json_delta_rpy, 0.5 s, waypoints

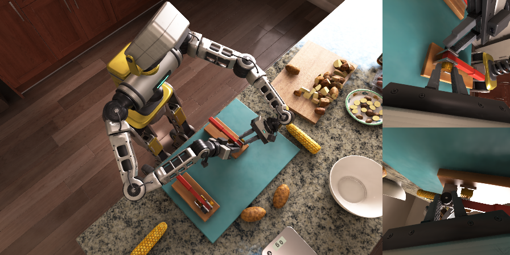R 479 -2 74, 44 63 -64, -89 19 -42, 25. L 494 57 72, -51 -61 -60, -83 17 54, 23. Base. Camera 615 -450 1191, -28 34 -90, 82 57 -4

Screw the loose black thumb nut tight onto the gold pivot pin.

{"right": {"position": {"x": 2.4, "y": 0.1, "z": -0.8}, "rotation": {"roll": 9.4, "pitch": 40.1, "yaw": 3.2}, "grip": 0.00}, "left": {"position": {"x": 0.1, "y": 0.2, "z": -1.7}, "rotation": {"roll": -11.6, "pitch": -43.7, "yaw": 4.4}, "grip": 0.00}, "base": {"forward": -0.1, "left": 0.0, "turn_left": 0.0}}
